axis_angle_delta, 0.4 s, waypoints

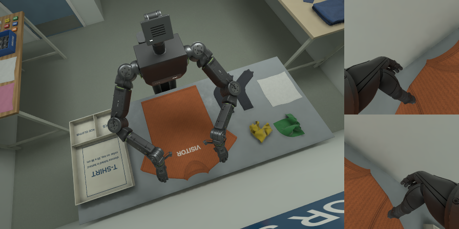R 645 -190 125, 0 0 -100, 100 -9 0, 72, tips 13 -3 105, 18 81 106, 3 82 105, -10 82 102, -24 83 88. L 646 170 127, 0 0 -100, -100 -9 0, 72, tips 13 3 105, 18 -81 106, 3 -82 105, -10 -82 102, -24 -83 89. Base. Camera 681 -78 1187, -35 4 -93, 30 95 -7

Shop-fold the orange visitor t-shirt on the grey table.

right position: 0.5 0.9 -3.4; rotation: -0.01 -0.03 -1.00 2.2; gripper: 4.0; thumb: 0.0 1.8 0.0; index: 0.0 -1.2 0.0; middle: 0.0 -1.1 0.0; ring: 0.0 -1.1 0.0; little: 0.1 -0.8 0.3
left position: 0.6 0.2 -3.5; rotation: -0.04 -0.03 1.00 2.3; gripper: 4.1; thumb: 0.0 -1.7 0.0; index: 0.0 1.2 0.0; middle: 0.0 1.0 0.0; ring: 0.0 1.1 0.0; little: 0.1 0.8 0.3
base: 0.0 0.0 0.0
